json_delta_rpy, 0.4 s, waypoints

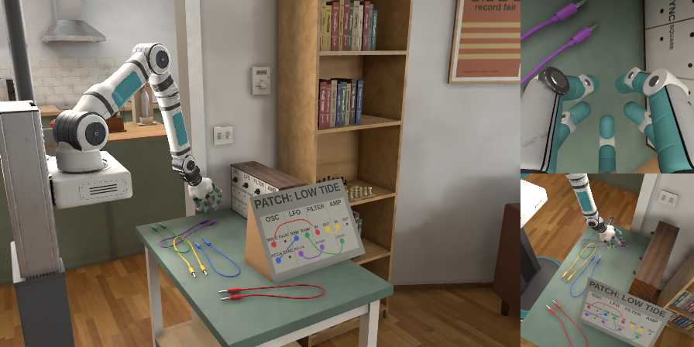R 571 277 130, 53 25 -81, 54 -84 9, 38, tips 0 -27 147, 26 -8 147, 16 22 147, -16 21 147, -26 -8 147. Base. Camera -113 -1311 735, 48 83 -27, 86 -50 -1

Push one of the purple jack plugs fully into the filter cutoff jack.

{"arm": {"position": {"x": -32.3, "y": 46.5, "z": -35.8}, "rotation": {"roll": 19.8, "pitch": 2.7, "yaw": -17.3}, "thumb": {"thumb_x": 0.0, "thumb_y": -0.1, "thumb_z": 0.0}, "index": {"index_x": -0.5, "index_y": -0.1, "index_z": 0.1}, "middle": {"middle_x": -0.3, "middle_y": -0.1, "middle_z": 0.4}, "ring": {"ring_x": 0.2, "ring_y": 0.8, "ring_z": 0.2}, "little": {"little_x": -0.3, "little_y": 0.0, "little_z": 0.1}}}
